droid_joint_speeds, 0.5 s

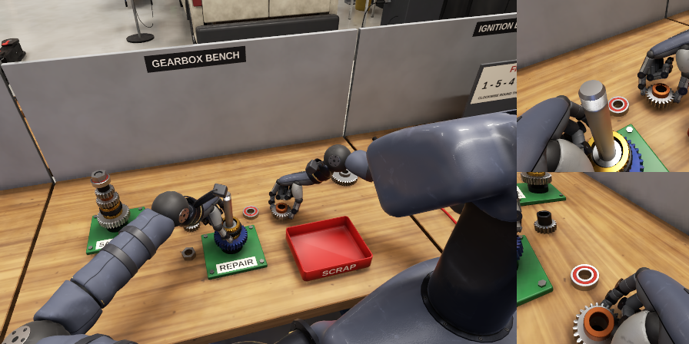R joints 62 34 -69 78 88 -49 11, 614 -66 864, -24 40 -88, 86 50 0, 33, tips 14 13 124, 15 78 125, 6 45 63, -10 43 56, -22 41 51. L joints 64 51 -70 105 72 -49 45, 554 109 925, -14 -45 -88, -96 29 0, 45, tips 15 -5 124, 15 -88 125, 7 -43 74, -10 -41 66, -22 -39 60. Torso joints 665. Camera -64 255 1572, 75 -28 -61, -37 -93 -2

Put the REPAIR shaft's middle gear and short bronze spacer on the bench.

[0.00, -0.01, 0.00, -0.01, 0.00, 0.00, -0.01, 0.28, 0.000, -0.093, 0.006, -0.006, 0.100, 0.009, 0.000, -0.002, 0.022, 0.001, -0.006, 0.018, -0.001, -0.002, 0.011, 0.00, 0.00, 0.00, 0.00, 0.00, 0.00, 0.00, 0.53, 0.000, 0.000, 0.000, 0.000, 0.000, 0.000, 0.000, 0.000, 0.000, 0.000, 0.000, 0.000, 0.000, 0.000, 0.000, 0.000]
